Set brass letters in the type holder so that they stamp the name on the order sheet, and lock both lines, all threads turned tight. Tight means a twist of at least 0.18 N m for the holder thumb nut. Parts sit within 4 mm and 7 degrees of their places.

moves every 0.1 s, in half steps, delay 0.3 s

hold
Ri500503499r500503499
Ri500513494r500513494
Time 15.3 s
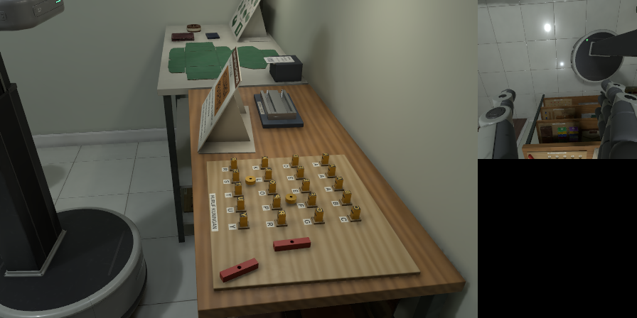C532 R344570407500600500499500600152t500408676i530590678m500590678r470590678e360428473

Ri500520490r500520490
Ri500528482r500528482
Ri500522485r500522485
Ri500515489r500515489
Ri500508494r500508494
hold
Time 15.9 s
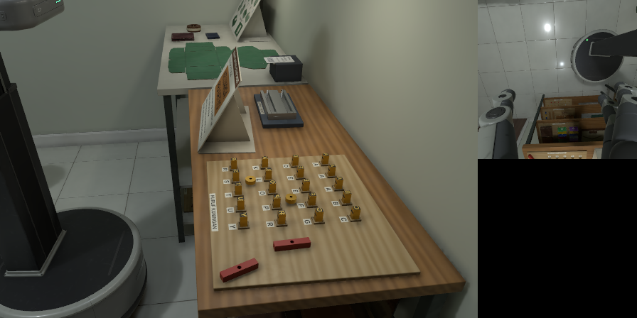C532 R344570407500600500499500600152t500407676i530613666m500590678r470613666e360428473

Rt500501500m500499500
R506500505500498500500t500509500m500491500
R512500514500494500500t500512500m500488500
R528500529500486500500t500511500m500489500
R547500545500476500500t500509499m500490499
R563500561500468500500t500508499m500489499
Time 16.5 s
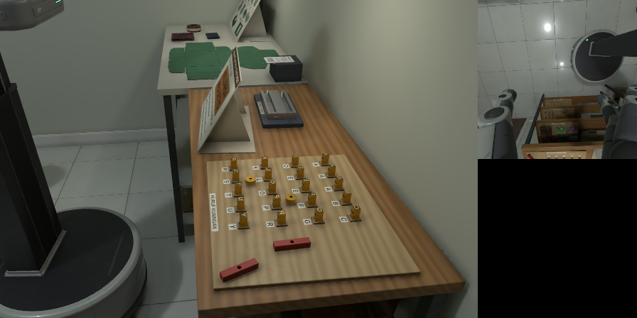C532 R345570408500600500497500600149t500412677i530624658m500585679r470624658e360428473

R570498571500466500500t500507500m500489500
R572498574500464500500t500507500m500488500
R574500573500462500500t500507500m500488500
R574500573502462499500t500508500m500488500
R574500573503464500500t500508500m500488500
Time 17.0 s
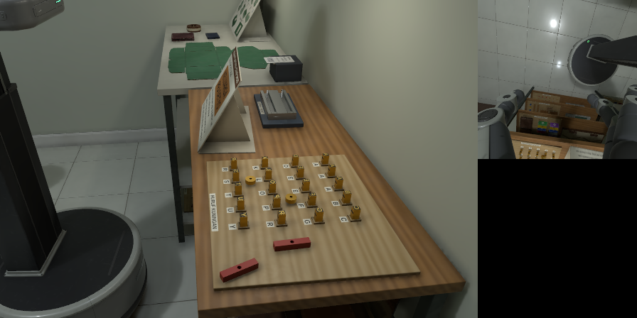C532 R360570423500600499471501596119t500425676i530624658m500567678r470624658e362423482

R575500574501464502500t500508500m500488500e504488537
R574500573500462500500t500509500m500488500e503488535
R574500573502464499500t500509500m500488500e506492533
R574500573502464499500t500510500m500488500e509494530
R574500573502462499500t500510500m500488500
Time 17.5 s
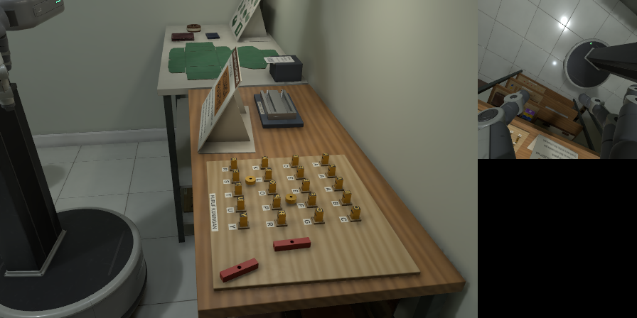C532 R380570444499600499439500580091t500435676i530624658m500550678r470624658e365418495

R574500573502462499500t500510500m500488500
R573500576502464499500t500511500m500488500
R574500573502464499500t500511500m500495500
R574500573502464499500t500512500m500495500
R574500573502462499500t500512500m500497500
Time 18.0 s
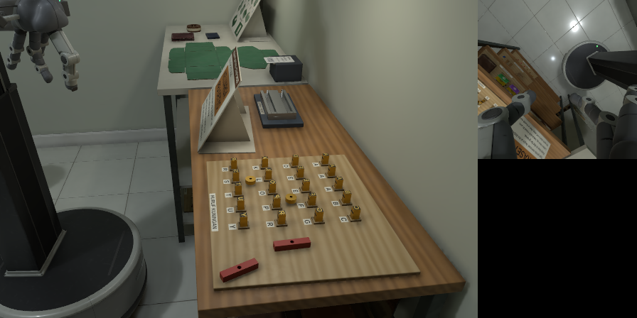C532 R401570464499600500415500553061t500448676i530624658m500532678r470624658e368417503

R574500573502462499500t500513500
R574500573502464499500t500513499m500498500
R574500573502464499500t500504498m500493498
R574500573502462499500t500512496i500498502m500480493r500498502
R574500573502462499500t500503499i500501499m500496499r500501499
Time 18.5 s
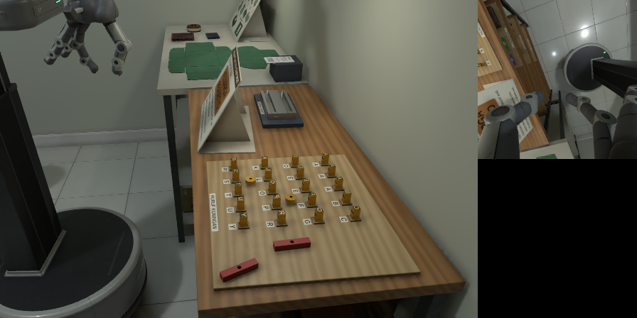C532 R421570484499600500402499520038t500465676i530624658m500525678r470624658e374417509

R574500573500464497500t500511498i500498501m500489496r500498501e535512507
R574500573500464497500t500500502i500502498m500512504r500502498e536514506
R574500573502462499500i500504497r500504497e540518511
R574500573500462500500i500505496r500505496e542520514
R574500573500464500500
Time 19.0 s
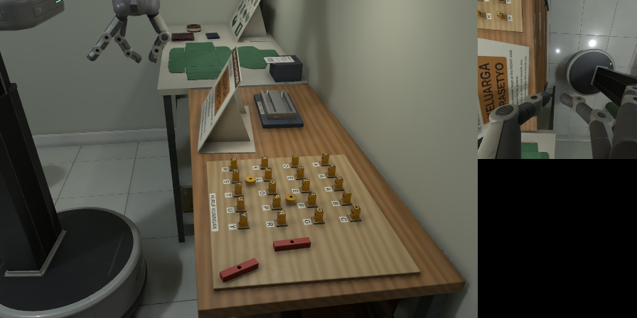C532 R442570504500600500401500484015t500476674i530621661m500513674r470621661e384420513

R569500569502466499500
R561500562502468499500
R548500547500476497500
R531500530500486497500
R514500517502492499500
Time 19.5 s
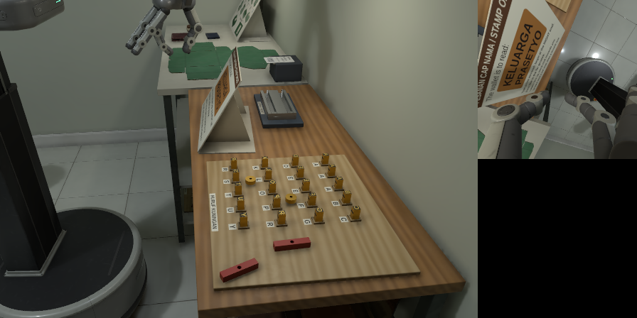C532 R462570524499600500413499451028t500474676i530624657m500524678r470624657e396426517

hold
hold
hold
hold
B500500497
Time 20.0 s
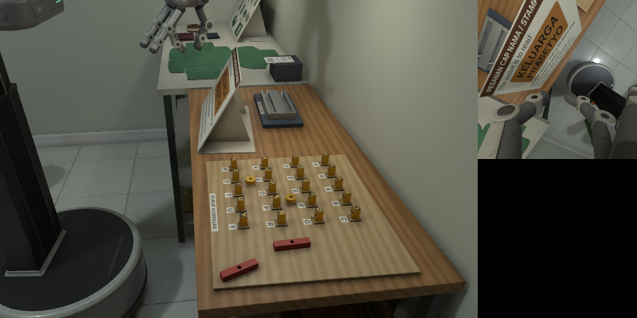C532 R468570530500600500418500442028t500474676i530624657m500524678r470624657e401429519

B501500489
B502500478
R502500496 B504500467
B505500457
B505500448
B505500441
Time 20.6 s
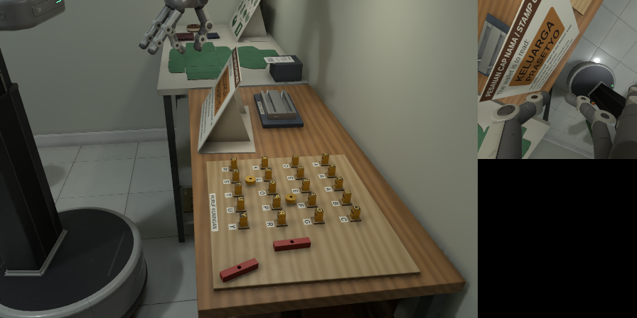C532 R468570526500600500416500445028t500474676i530624657m500524678r470624657e401429517

R499498499 B507500434
B508500429
B508499425
R498500499500502500500 B508499423
B508499422
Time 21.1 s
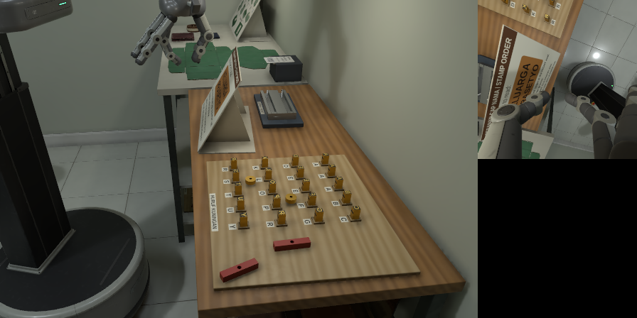C532 R468570497500600500407500463028t500474676i530624657m500524678r470624657e401429502

B507499423
B507499425
R500500500 B507499429
B507499434
B506499441
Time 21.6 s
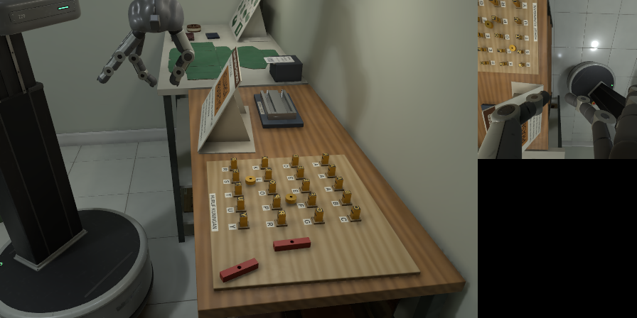C532 R458570457500600500400500493028t500474676i530624657m500524678r470624657e395429482

B506500449
B505500457
R502500502 B503500467
B502500477
B501500488
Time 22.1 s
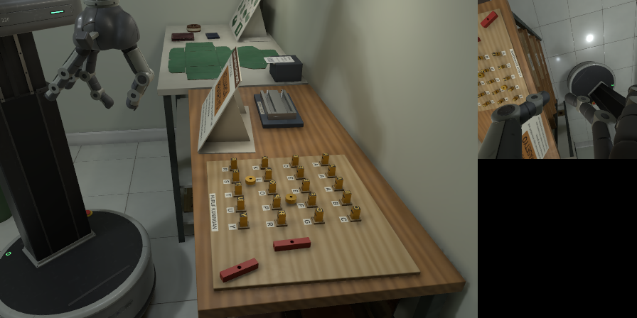C532 R442570428500600500401500517028t500474676i530624657m500524678r470624657e386429467

R502500502500498500500 B503500499
B512500512
B526500526
B539501538
R506502499500500502500 B549502547
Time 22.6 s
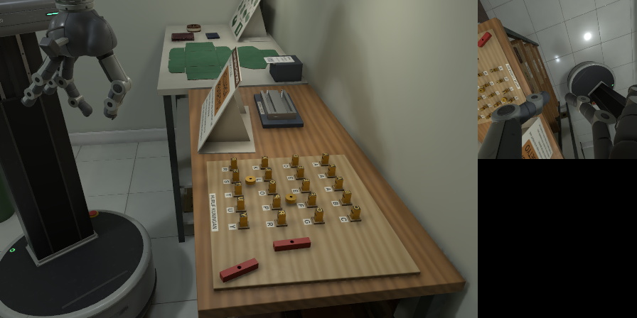C532 R435570420500600500403500524028t500474676i530624657m500524678r470624657e383429463

B556503553
B559503556
B560503555
B557503553
B551502548
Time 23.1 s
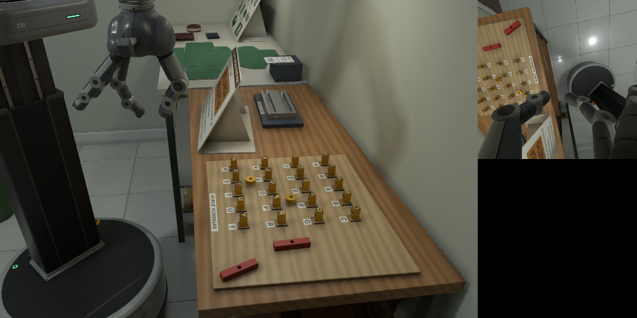C532 R465570420500600500400500509028t500474676i530624657m500524678r470624657e407429454

B542502538
B530501528
B517501515
R495498497
hold
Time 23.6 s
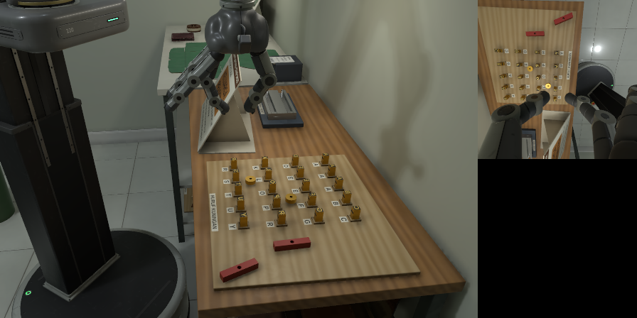C532 R504570425500600500400500490028t500474676i530624657m500524678r470624657e440429448

hold
hold
hold
R501508507
R503518517
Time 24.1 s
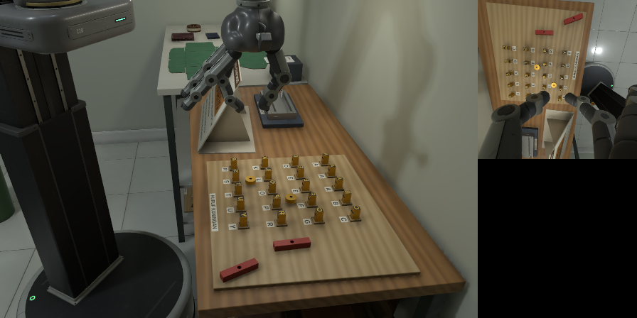C532 R509570426500600500401500487028t500474676i530624657m500524678r470624657e445429448

R510538534
R516554548500502500500
R518566558
R519572565500502500500
R519576570e567538545
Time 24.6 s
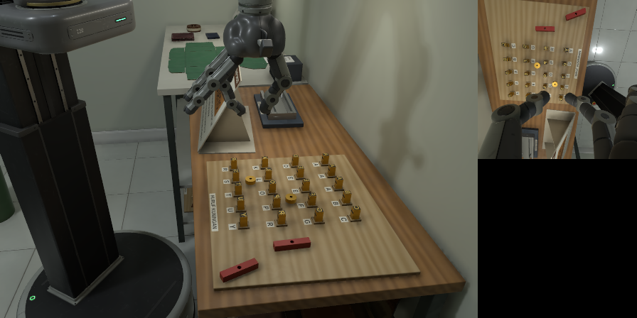C532 R510574430500600500401500487028t500474676i530624657m500524678r470624657e448431448

R520578568e572542565
R521578569498502499500e569546568
R520578564e563552565
R513576549e556554557
R510568534e546552543
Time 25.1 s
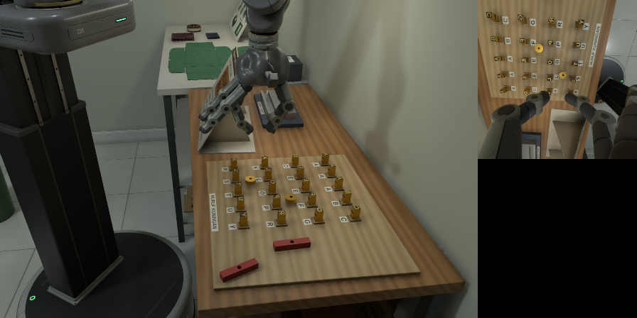C532 R515595448499600500401499489028t500474676i530624657m500524678r470624657e465441458

R504550518e529538522
R501532507501502498500e517524506
R499514502e507510499
Re501502498
hold
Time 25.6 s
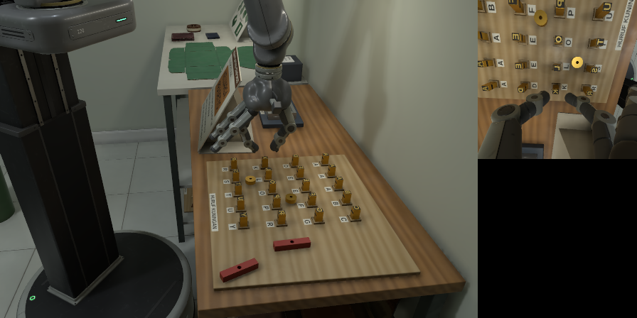C532 R519614460499600500401499490028t500474676i530624657m500524678r470624657e480455471

hold
R500512500t500504500m500496500
R500526500t500505500m500495500
R500530500t500505500m500495500
R500524500t500505500m500495500
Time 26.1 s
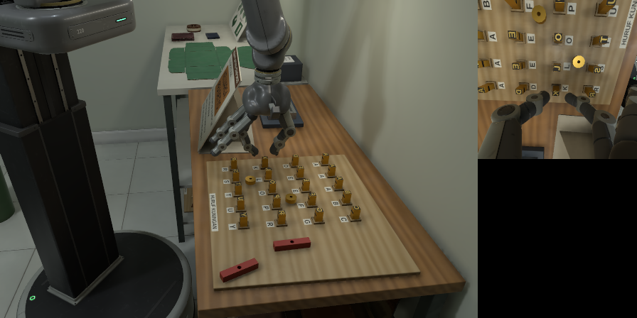C532 R519616460500600500400500491028t500474676i530624657m500524678r470624657e480456471

R500514500t500505500m500495500
R500506500t500505500m500495500
Rt500505500m500495500
Rt500502499m500497499
Rt500505498i500498502m500491496r500498502
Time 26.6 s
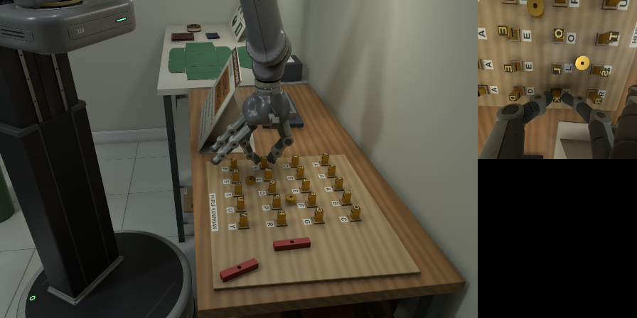C532 R519622460500600500400500491014t500480676i530624657m500517678r470624657e483461470

Rt500509496i500493506m500484493r500493506
R500490500t500511495m500482492
R500474500t500512496i500492507r500492507
R507450504t500511496i500492506r500492506
R520434510i500492506r500492506
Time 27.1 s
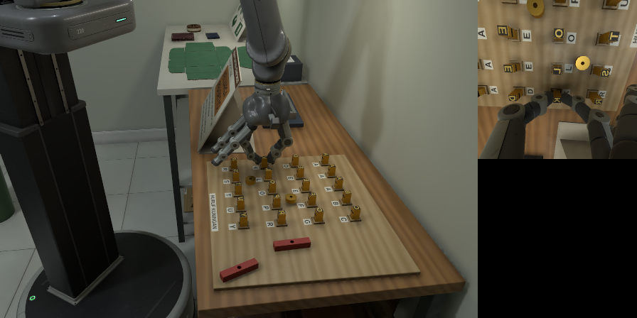C532 R519622460500600500400500491010t500482676i530621660m500515678r470621660e483461470

R546442525i500493505r500493505e486474529
R571460542e500498536
R578480559e512516547
R569496573e518526563
R553500587e514528574
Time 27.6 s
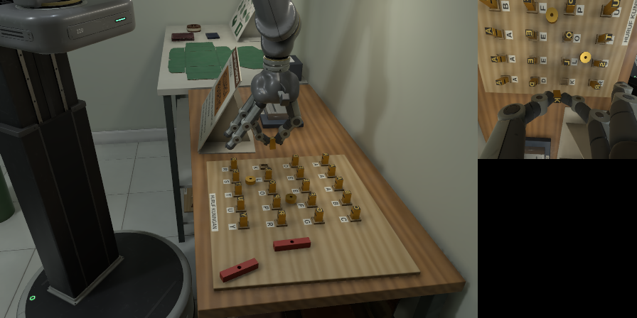C532 R526609464500600500400500491010t500482676i530608671m500515678r470608671e479453474

R536500598e503522582
R520500602e496518588
R511500602e489514589
R506500604498502499500e483516592
R503500605e478518592
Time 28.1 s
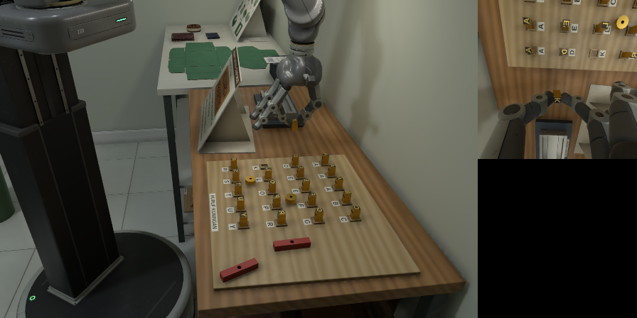C532 R541607487499600500400499491010t500482676i530606671m500515678r470606671e482459492

R501498606e475520590
R500500603501500498500e474522579
R501502592e473524572
R501502579e478526561
R501502556e487520540
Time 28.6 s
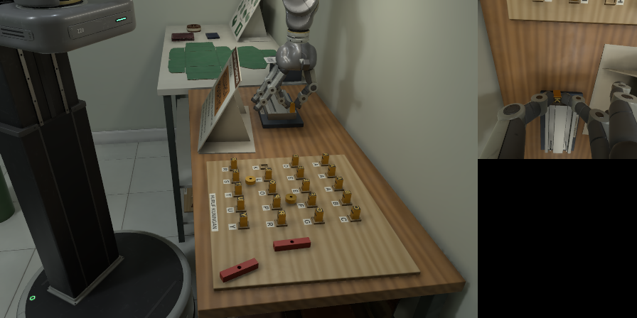C532 R542607516500600499400500492010t500482676i530606671m500515678r470606671e477464517

R500504531e492516525
R501504512e496510512
hold
R500498500502500501500
hold
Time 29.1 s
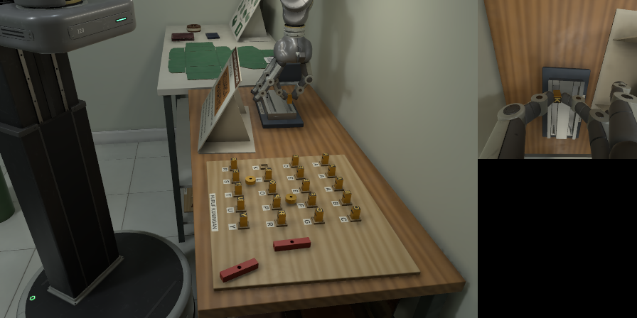C532 R543608532500600499400500492010t500482676i530606671m500515678r470606671e472470531

hold
hold
R503514499499502506500
R507526499498502513500
R508530497499502511500
